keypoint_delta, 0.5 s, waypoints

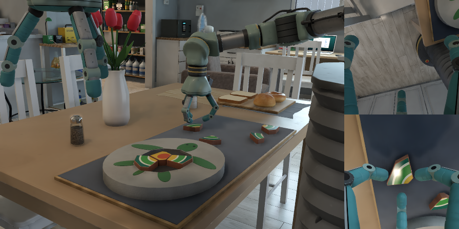R 82 318 1103, 0 100 0, 46 0 -89, 47, tips 0 -32 133, 27 15 133, -27 16 133. L -143 82 490, 0 100 0, 40 0 92, 142, tips 0 82 147, 71 -41 147, -71 -41 147. Base. Camera 360, 1 26 97, 100 -2 0

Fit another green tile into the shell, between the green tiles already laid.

R500525500512499479490499522t500509500i493497500m506496500 L499500499 B499500500
